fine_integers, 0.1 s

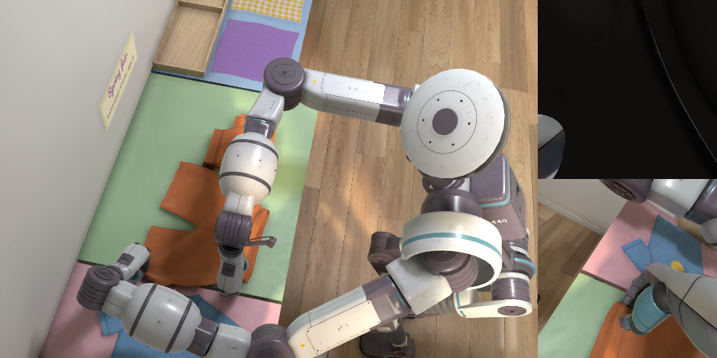R 598 233 788, -6 -40 -92, 12 91 -40, 22, tips 21 38 153, 30 79 154, 6 81 154. L 864 280 791, -2 -12 -99, 11 99 -13, 0, tips 18 -52 151, 26 -69 154, 6 -68 153. Base. Camera 481 874 2389, 5 -52 -85, -98 -19 6
59822,23292,78844,-2007,-30339,6346,2160,2147,3767,15304,2985,7883,15419,612,8052,15437,86426,28010,79110,-1734,-31140,1960,0,1783,-5166,15089,2600,-6898,15446,570,-6827,15282,0,0,0

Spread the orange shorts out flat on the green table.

59872,23073,78744,-2011,-30336,6351,1450,2147,4167,15304,2985,7483,15419,612,7552,15437,86419,28013,79095,-1732,-31141,1958,0,2415,-7440,14167,2852,-4765,14540,679,-6165,14994,-12,0,0
